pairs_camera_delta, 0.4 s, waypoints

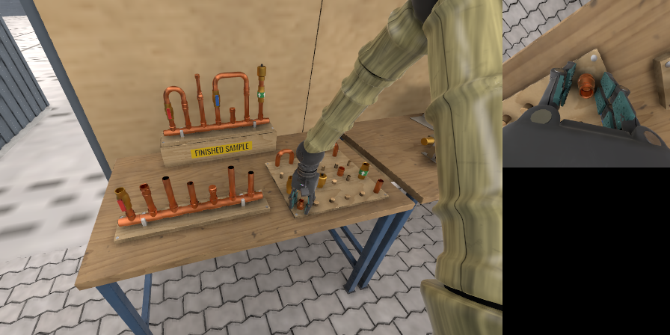R 186 137 867, 0 80 60, -87 -29 39, 46. Base. Head -14 37. Camera 650, 0 -80 -60

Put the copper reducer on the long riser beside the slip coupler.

position x=+0 y=+0 z=+0 grip=-40 | base forward=+0 left=+0 turn_left=+0.0 | head pan=+0.1 tilt=+0.0
